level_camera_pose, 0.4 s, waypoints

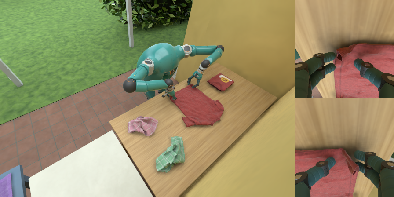R 232 933 811, 26 94 24, -60 -4 80, 33, tips 0 -26 145, 12 25 147, -12 25 146. L 443 932 968, -32 93 -17, 57 5 -82, 33, tips 0 26 146, 12 -25 146, -12 -25 147. Base. Camera 1763, 2 76 65, 100 -2 0
R558733453526594524440496580033t500500500i500500500m500500500 L611733492468593483557505418033t500500500i500500500m500500500 B500500500

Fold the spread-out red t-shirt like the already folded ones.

R557728453526594524440496580034 L611728493
